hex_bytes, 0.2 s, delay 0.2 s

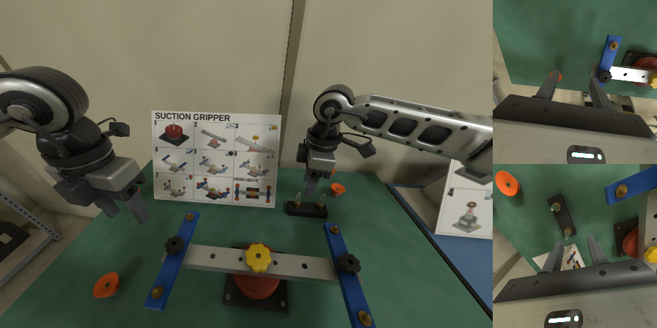R 163 307 309, 0 100 -1, -24 0 -97, 44. L -226 264 190, 0 100 0, 98 0 -20, 57. Base. Head 5 38. Camera 453, 0 61 79, 100 0 0

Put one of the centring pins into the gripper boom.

7F77E18477FF8067ED98A8496F27DD7F77FE6487A8800800800800800
